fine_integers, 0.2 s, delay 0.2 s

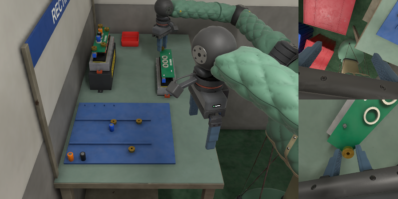R 485 -647 117, 0 0 -100, 76 64 0, 32. L 607 208 368, 0 0 -100, 0 -100 0, 110. Base. Camera 853 729 876, -17 -77 -61, -98 21 2
48452,-64743,11687,-13240,-28480,45,3180,60661,20793,36807,-31402,-11,41,11000,0,0,0

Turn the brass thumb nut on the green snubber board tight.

48391,-64733,11678,238,-31408,7,3180,60644,20797,36816,-31410,-11,34,11000,-1,0,-2
